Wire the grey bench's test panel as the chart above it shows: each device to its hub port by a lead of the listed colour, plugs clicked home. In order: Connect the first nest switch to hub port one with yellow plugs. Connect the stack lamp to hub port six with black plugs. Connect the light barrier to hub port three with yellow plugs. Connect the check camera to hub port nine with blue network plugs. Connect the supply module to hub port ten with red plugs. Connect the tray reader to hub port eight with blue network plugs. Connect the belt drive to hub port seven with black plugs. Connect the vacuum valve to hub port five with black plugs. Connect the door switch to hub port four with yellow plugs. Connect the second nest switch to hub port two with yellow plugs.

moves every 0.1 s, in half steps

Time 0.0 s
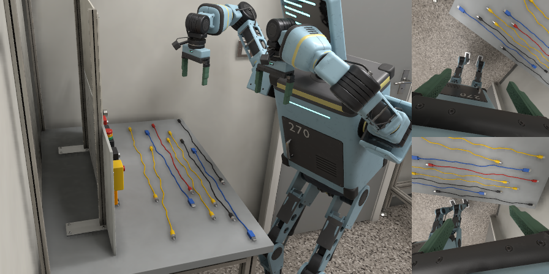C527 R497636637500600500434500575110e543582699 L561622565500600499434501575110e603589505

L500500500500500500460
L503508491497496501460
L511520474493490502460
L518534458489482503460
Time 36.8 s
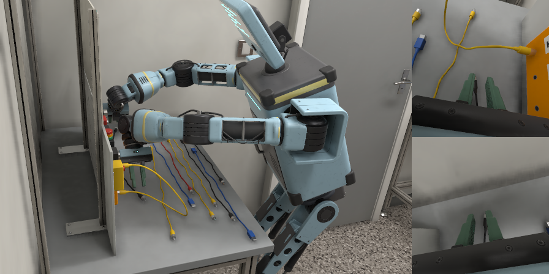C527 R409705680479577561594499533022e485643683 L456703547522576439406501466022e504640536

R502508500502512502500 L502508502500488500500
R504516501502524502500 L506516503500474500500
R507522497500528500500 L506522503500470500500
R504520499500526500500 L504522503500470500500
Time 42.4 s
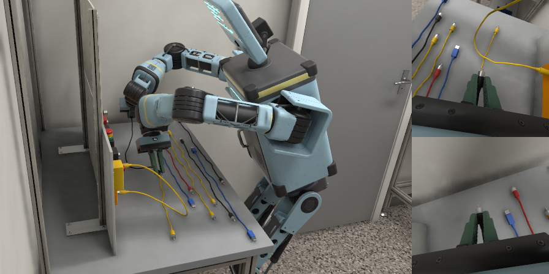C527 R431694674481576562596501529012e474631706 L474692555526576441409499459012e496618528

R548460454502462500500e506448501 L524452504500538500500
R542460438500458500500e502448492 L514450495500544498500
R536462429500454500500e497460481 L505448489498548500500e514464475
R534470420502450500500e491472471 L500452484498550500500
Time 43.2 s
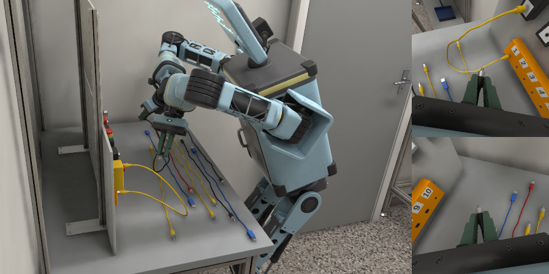C527 R446681639444575534552501585012e471617695 L474671548478575438405499532012e505600516

R532484403500450502500 L491460477498552500500
R533484401500450502500e490480442 L491460477498550500500
R533484399502448500500e493478445 L491460479500550502500e552474441
R528488404502450500500e494486449 L489462479500550502500e557476438
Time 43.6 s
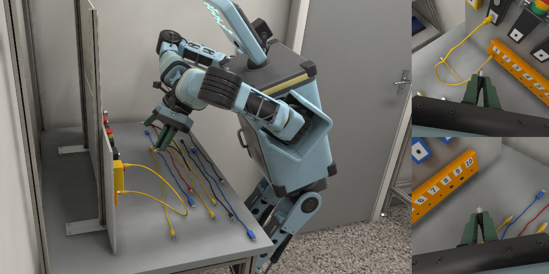C527 R454678617434575510515500599012e468613683 L472662544456575450424499565012e515595504

R520494408500454500500e494494457 L486464480500548500500
R508510418500458500500e492512467 L482478483500544500500
R490520423500460500500e491524477 L475484484500540502500
R471534433500466500500 L469494482498534500500
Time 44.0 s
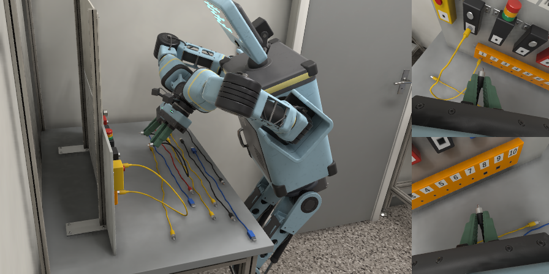C527 R454680598434575489484500599012e466614675 L468658540442574466449499586012e526594491

R456546444500472500500 L463502483500528500500
R443552455498478501500 L455512483500522500500
R436552466498484501500 L452518484500516502500
R440548477500490500500 L456518487500510502500
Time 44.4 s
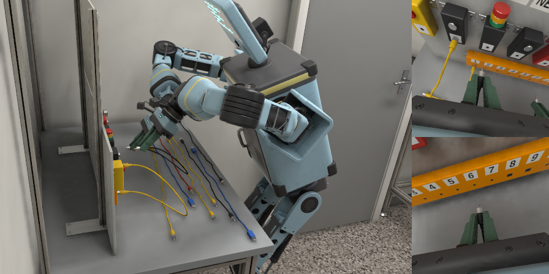C527 R443690590436574480470500595012e465622672 L459660536438574475462500593012e529599485

R449538483500492500500 L462514489500508500500
R462528489 L470512488
R473518491 L478510490
R484508496 L487506495
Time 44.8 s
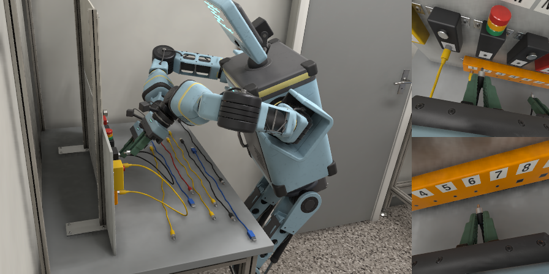C527 R434697586437574478466500594012e464627671 L452663534437574477465500594012e527602484

L496502499500502500500
hold
hold
R500500500 L500500500
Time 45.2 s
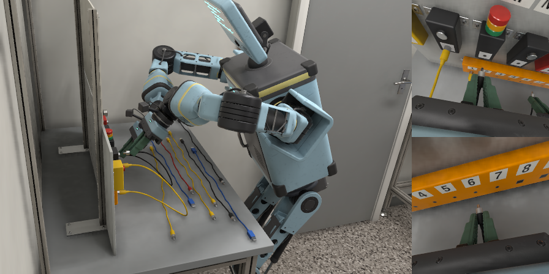C527 R434697586437574478466500594012e464627671 L452663534437574477466500594012e527603484

hold
hold
hold
hold
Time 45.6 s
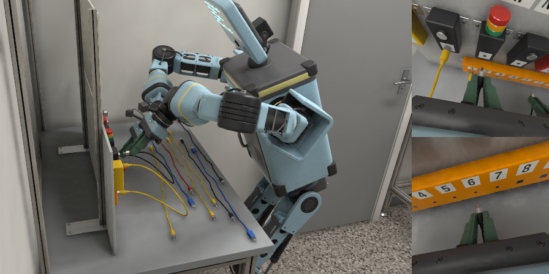C527 R434697586437574478467500594012e464627671 L452663534437574477466500594012e527603484

hold
hold
hold
hold
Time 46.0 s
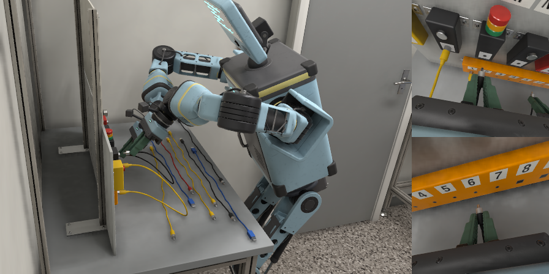C527 R434697586437574478467500594012e464627671 L452663534437574477466500594012e527603484

hold
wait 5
R491500496500498498500 L490498498
R483498494501498496500 L481498493
R480498491501500494500 L479498493
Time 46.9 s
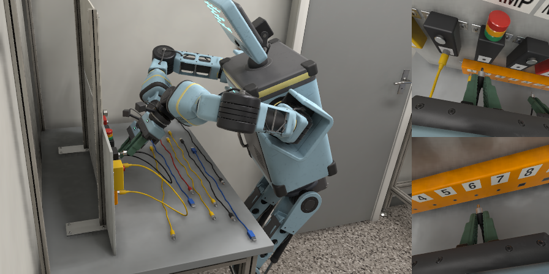C527 R432697586438575478466500594012e464627670 L449663533437575477466500594012e527603484

R480500491501500494500 L479498493
R483500494 L483498496
R485500494500500500500 L484500496
R483500494 L485500494
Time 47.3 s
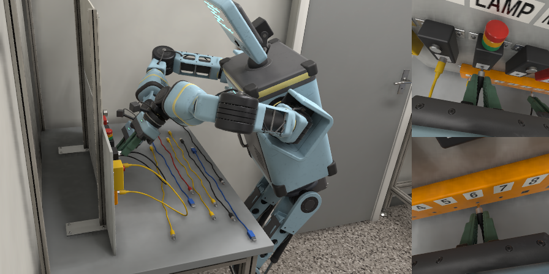C527 R428697584440577478466500594012e464627669 L445663532437575477466500594012e526604485

R481500493 L481500493e497496505
R481500493 L481500493
R479500493 L477498492
R477500492 L475498492
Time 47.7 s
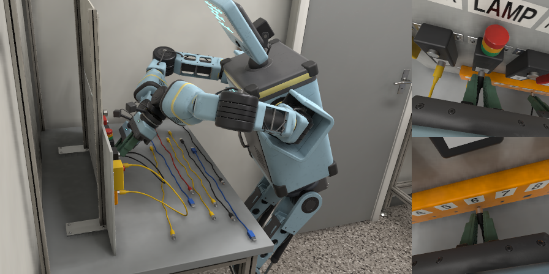C527 R426697583440577479466500594012e464627668 L444663531439576477466501594012e525603486

R477500492 L475498492
hold
hold
hold
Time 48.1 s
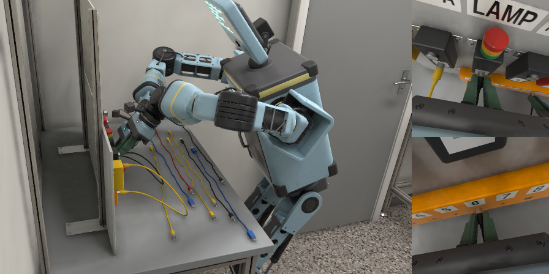C527 R425697583440577479466500594012e464627667 L443663530439576477466501594012e525604486

hold
hold
hold
R494500499500500502500 L492500498499500504500
R504500501500500500512e501490502 L502500500500500502511
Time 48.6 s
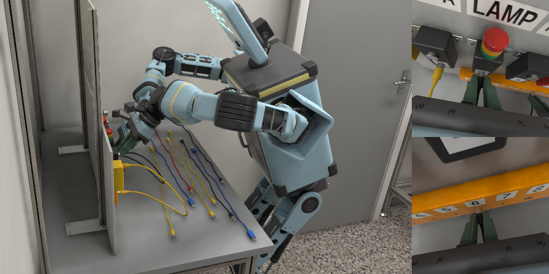C527 R425697583440577479466500594012e464627667 L443663530439576477466501594012e525603486

R506500501 L504500501500500500500
hold
hold
hold
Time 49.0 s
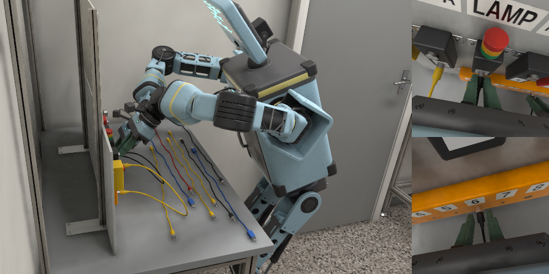C527 R425697583441578479466500594024e464626667 L443663530439576477466501594012e525603486

hold
L502498500
hold
R502500500 L502498500
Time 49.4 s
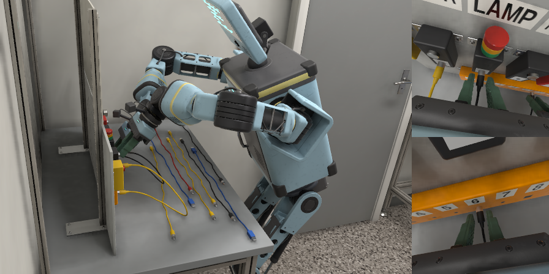C527 R426697583441578479466500594024e464626667 L443663531439576477466501594023e525603486

R511494505 L511494505
R524486510 L522488510
R539476516 L536482513
R553472519500502500500 L546482515500498500500
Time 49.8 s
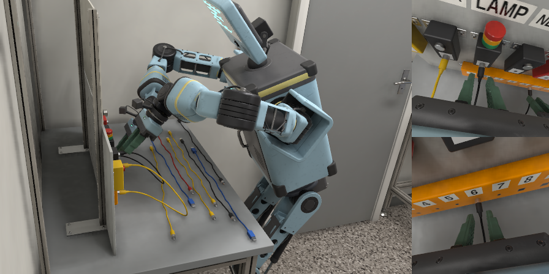C527 R432693586440577479466500594024e464624670 L449660533439576477466501594023e527602485

R568466525500506500500 L553482517500496500500
R579462532500508500500 L561482519500494498500
R581460538500512500500 L567486519500492498500e516476502
R582464545500518500500 L571494513500488500500e513476505
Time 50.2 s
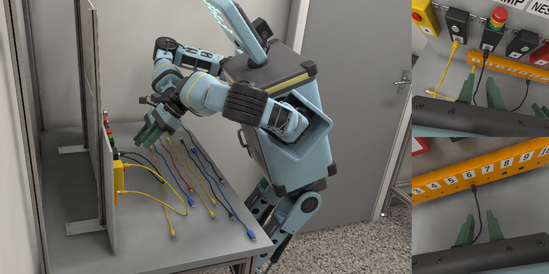C527 R449685593439577483474501596024e465618674 L463656537440576474461500592023e531597485

R571474548502526500500 L569506505500484500500
R558484549502532499500 L563518497500480498500
R543496552500538498500 L555528487500476498500
R532506555500542500500e499498485 L548534479500472498500
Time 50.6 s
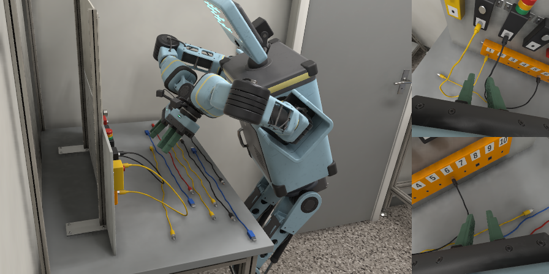C527 R461682604437577499499501600024e466615673 L477661535445576465446500584023e531596485

R521516559502546500500 L544542474500468498500
R512520559502550500500e500498484 L540548471500466498500
R508524560500554500500e505482481 L537550468500466500500
R508524560500554500500e506476483 L535550467500466500500
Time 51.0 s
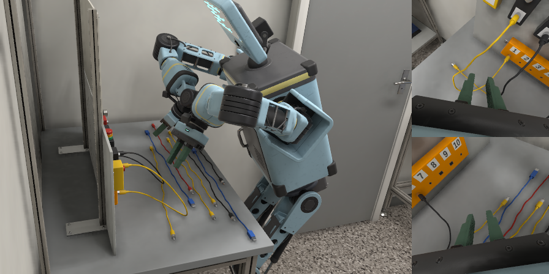C527 R464686617441577523536500593024e466614670 L485671529455576453427499568023e528599486

R510524560500552500500e504486491 L535554467500466498500
R510522558500552500500e503490497 L534552469500466498500
R510522558500552500500e501498504 L537554468500466500500e483530502
R513522557500552500500e497514514 L539556466500466500500e486530499
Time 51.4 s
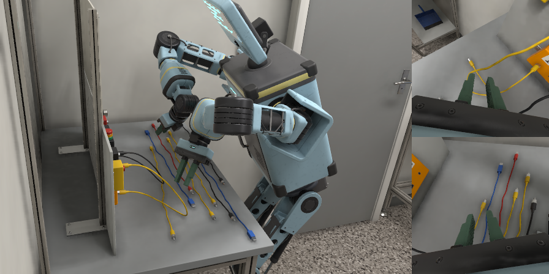C527 R466691630454577544570500572024e467612670 L493683522469576443412499547023e524606485

R511524554500552498500e494526523 L541554467500466498500
R508526551502548499500e494528525 L541554467500468498500
R502528544502544500500e496522524 L533550465500472500500
R494528532500538502500 L521544464500474500500
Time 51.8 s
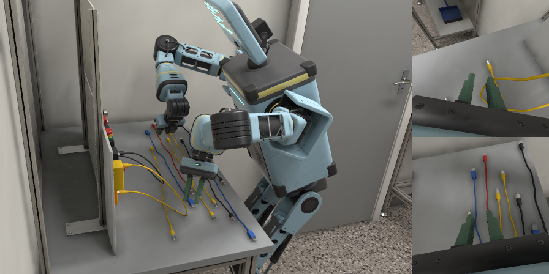C527 R468697640471577557589500546024e466617675 L501694515482577438404499528023e523614483

R487530521500532500500 L507540465500478500500
R482532514500524498500 L494536466500484498500
R477522503500516500500 L477524468500490500500
R474520496500510502500 L468518472500494500500
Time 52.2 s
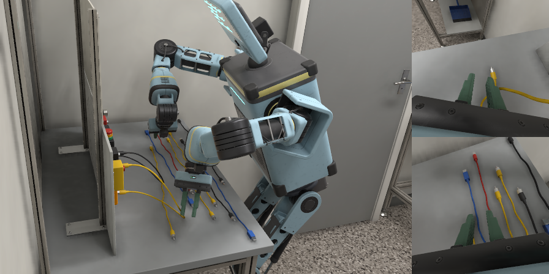C527 R463703643483576562596500527024e465622676 L498702506491577436401500514023e525619480

R475516494500506500500 L463512476500496500500
R479510495 L461508482
R483504494 L466504489
R487502495 L473502491
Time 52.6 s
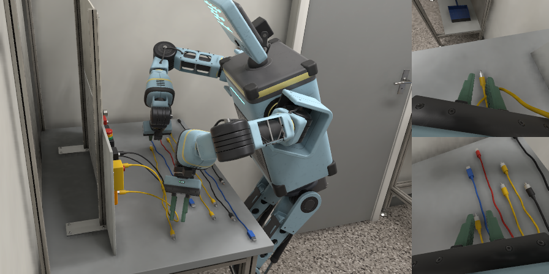C527 R459705642484576563597499525024e465624675 L491703503492577436401500513023e525620480

hold
L496500499
hold
hold
R498506500500500502495 L497518495500496500500
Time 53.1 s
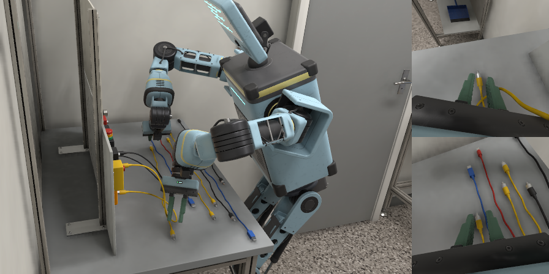C527 R458705642484576562597500525024e465624675 L490703502492577436401500513023e524620480

R497510497500498502500 L494534492500492500500e492530500
R495510497 L494540492500492500500e495546497
R494508499500498500500 L495536495500494500500
R494508499498496500500 L499524498
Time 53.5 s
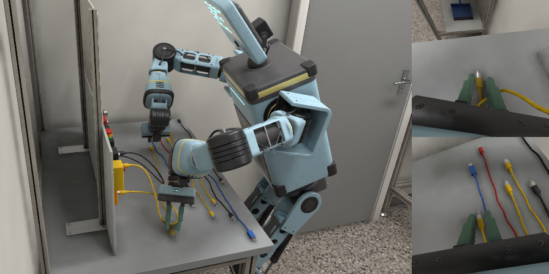C527 R457707641483576562596501527019e464625674 L488711501495577436400500507023e523627480

R496512499 L502516500
R496510499500498500500 L508506500
R495512497 L517502498
R493524496500496500500 L519500497
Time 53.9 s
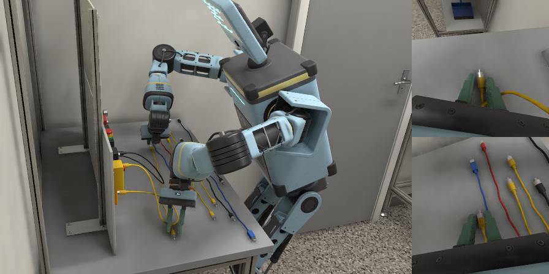C527 R456710641482577561596500528019e464627673 L490713501495577436400500507023e523629479

R493538496 L519502498
R496534499500496500500 L510506500
R498522500 L504512501
R500512500 L500510500
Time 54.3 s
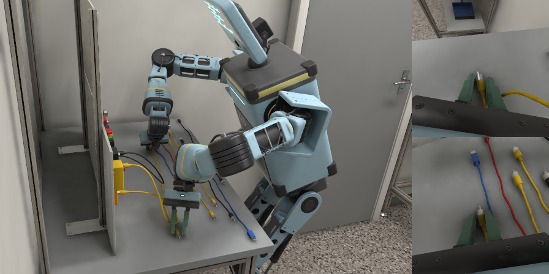C527 R455716640480576561595500531019e464630672 L493714500495576436400500508023e524630479

R500512502498500501481 L500506500500500500476
hold
R498510500
hold
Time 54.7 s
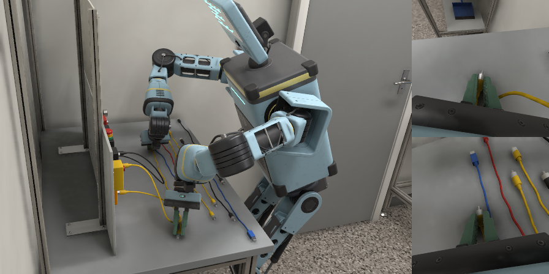C527 R456716640480576562595500531012e464631672 L493715501495576436400500507013e524630479

hold
hold
hold
R496500499 L496490501
R498488500 L498478501
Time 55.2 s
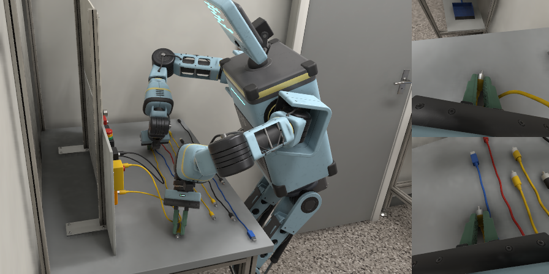C527 R456715640480577561595500531012e464630672 L493713501495577436400500508013e524630479

R504476501 L507470504
R512468503 L519468507
R517468504e503474505 L530468512
R523470508 L539470516
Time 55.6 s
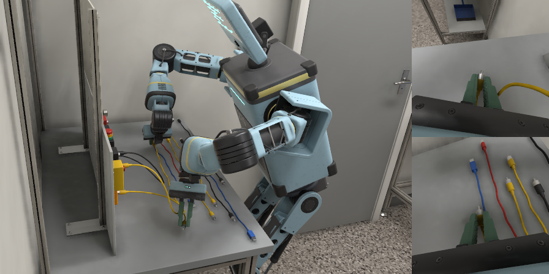C527 R459709641479577560595501531012e464626674 L498706503495577436400499508013e527626477

R529476509 L549478518
R533486510 L555486520
R530494512 L555492520e500498500
R526498511 L550498516500498498500
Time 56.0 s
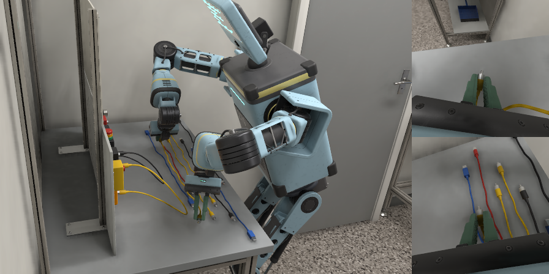C527 R465706643479577560595501531012e465624676 L509703507495577436400499508013e528625476

R521500507 L540500514
R515502506 L530502512
R507500504 L515502506
hold
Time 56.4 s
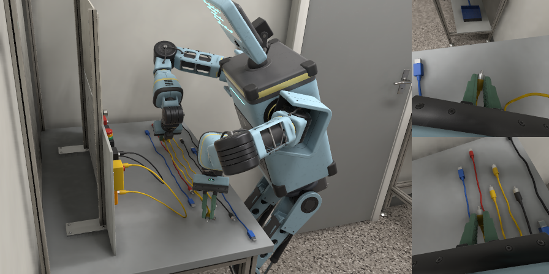C527 R468706644480577560595501531012e465624677 L515704509495577436400500507013e528627476

R500500500 L500500500
hold
hold
hold
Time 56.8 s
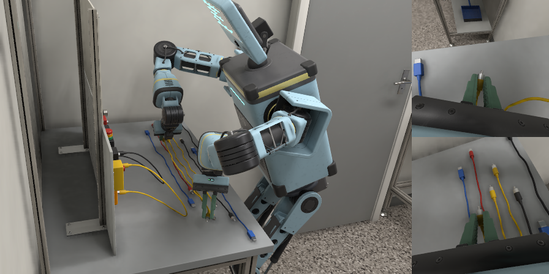C527 R468706644480577560595501531012e465624677 L515704509496577436400500507013e528627476

hold
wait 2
R504498499 L493500502500502500500
R507492498502498500500 L484500506
R507482496502494500500 L477492509500504500500
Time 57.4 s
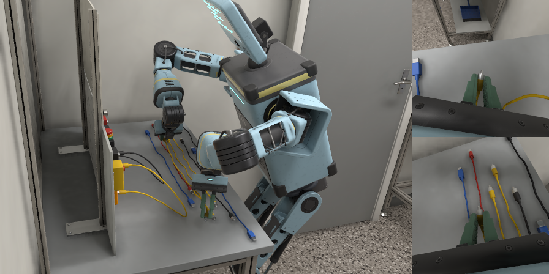C527 R469705644479577561595501532012e465623676 L513703510495577436400500508013e527626477

R508472494500490500500 L472480512500508500500
R509458490500484500500 L464464514500512502500
R508448483500476500500 L458452512500518502500
R506444467502468500500e508450475 L453440507500522500500
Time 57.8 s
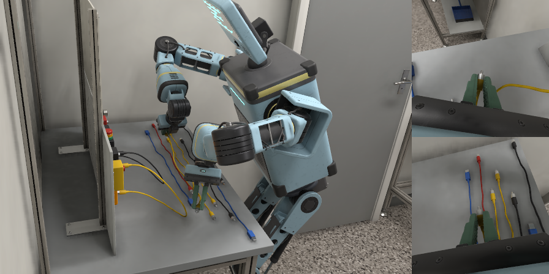C527 R470696641471577557590501543012e466617676 L505696512489577437401499517013e525621479

R504446451502464500500e516432452 L450432502500526500500e519446498
R502450433502458500500e516440444 L450428494498532501500
R500458418500454500500 L453430489498534501500
R499470403500452500500 L457436483500536502500
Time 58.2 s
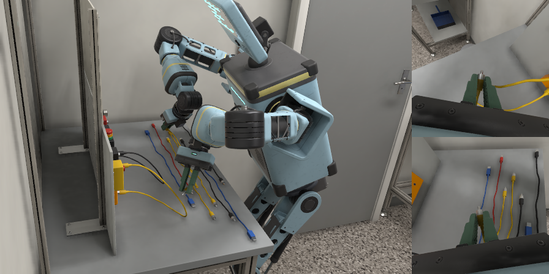C527 R471685627455576546572501569012e469606664 L495681512475576440408500539013e532610477

R502478393502450500500e514482427 L460442478500536502500
R503480387501448502500e518482428 L465444475500538502500
R503480386500448502500e517488438 L470446478498538501500
R503480387500448500500e517490447 L476448482498538501500e568520467
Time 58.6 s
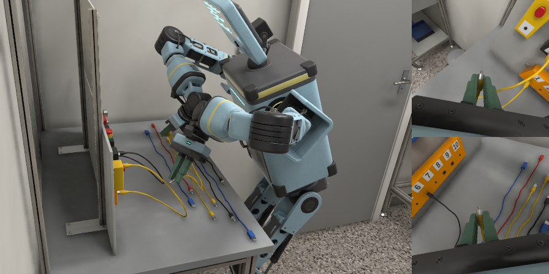C527 R471680603440575526540500592012e472602649 L487668507458576449422499563013e547608470

R503482387500448500500e518490451 L479452485498538501500e565530469
R501484387500448500500 L485460486500536502500
R499488388500450500500 L488464489500536502500
R490500399500454502500e503520472 L488472491498534501500e547532483
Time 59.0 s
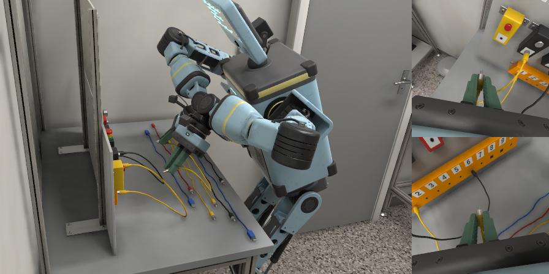C527 R472677578434575502502500600012e475601639 L483659503445575462443499582013e561614464

R476516412500460502500e495530480 L483482492498530501500
R459534424500466500500 L475496492500524502500
R445546437500472500500 L467506490500520500500
R432554450498478500500 L458514488500516500500
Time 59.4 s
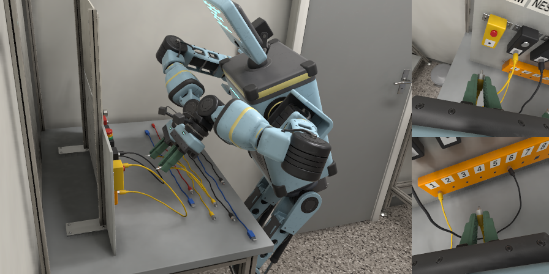C527 R464683560435575485476499597012e474609635 L478657501439574473460500592013e567619462

R423558462498484500500 L450520484500510500500
R426554474498490500500 L450520484500506502500
R437546480500494500500 L454518485500504502500
R450532484500496500500 L462514487500504500500
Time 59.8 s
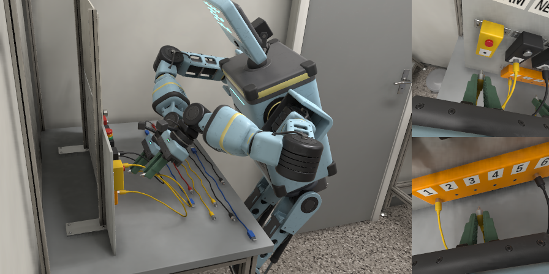C527 R449694553437575479467499594012e472618634 L468662498437574477465500594013e562620463

R464520489 L470510488
R481510495 L483504494
hold
hold
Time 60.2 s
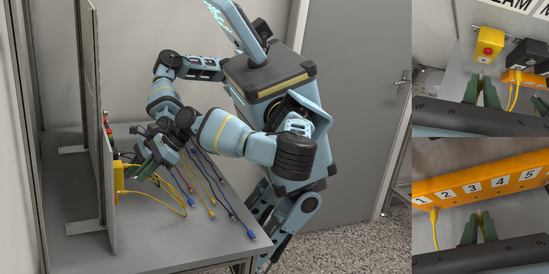C527 R444697552437574478466499594012e472621633 L463663496437574477466500594013e560620463

hold
L500500500
hold
R496500499 L498500500
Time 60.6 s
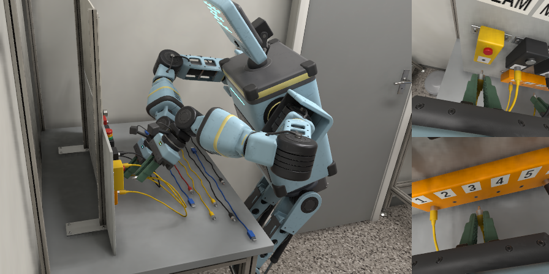C527 R444697552437575478467499594012e472621633 L463663496437574477466500594013e560620463

R484500496 L489498495503500495500e493484504
R475500492 L479498493504500491500e482480508
R479500493 L483498494e482488508
R491500496 L490500498500500498500e491500502
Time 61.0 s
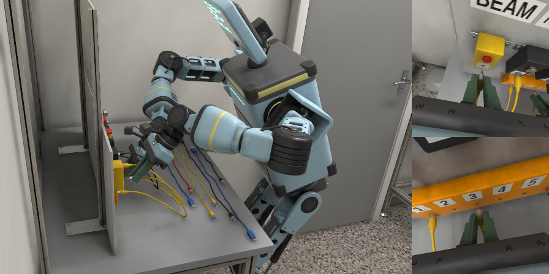C527 R439697550437575478467499594012e472622633 L460663495440577479466500594013e557617464

R495498497 L494498499
R492500498 L493500496
R486500497 L487500495
R481500493 L483502494
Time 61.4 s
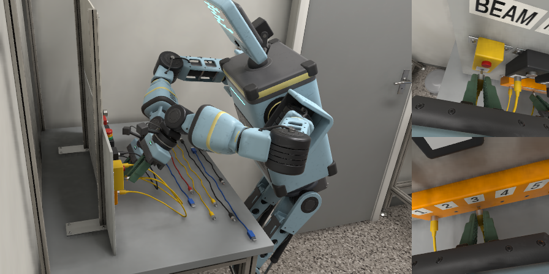C527 R438697549438575478466500594012e472623632 L458663494440577479466500594013e556617465

R476500496 L481500493
R473500493 L479500493
R471502493 L476500490
R471502493 L474500489
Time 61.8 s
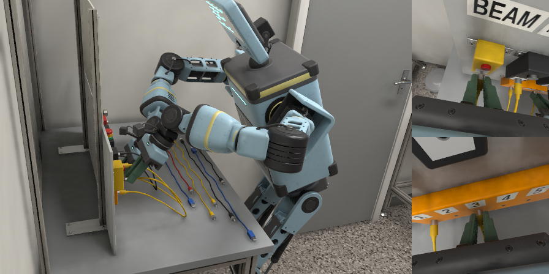C527 R437697549438576479466499594012e472624631 L457663494442579479466500594013e554617466

hold
hold
hold
hold
R490502500498500501500 L496498499500500502500
